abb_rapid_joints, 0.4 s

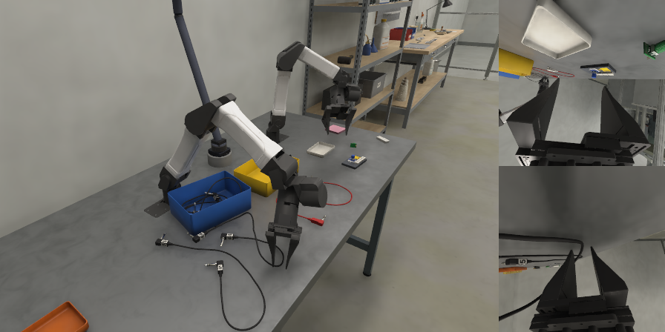R joints 7 34 91 38 134 63, 517 -335 864, 29 -66 -69, 90 44 -4, 30. L joints -40 5 115 66 39 -96, 334 390 933, 44 -64 -63, 81 59 -3, 75. Camera 826 -844 1474, -55 69 -48, 79 62 -1
T_ROB_R: MoveAbsJ [6.9,34.0,90.8,38.2,133.9,63.1], vmax, fine, tool0;
T_ROB_R: g_MoveTo 30.4;
T_ROB_L: MoveAbsJ [-39.5,5.4,114.5,66.3,39.1,-95.7], vmax, fine, tool0;
T_ROB_L: g_MoveTo 75.0;

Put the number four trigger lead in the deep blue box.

T_ROB_R: MoveAbsJ [7.5,33.8,92.0,36.3,135.6,63.2], vmax, fine, tool0;
T_ROB_R: g_MoveTo 26.3;
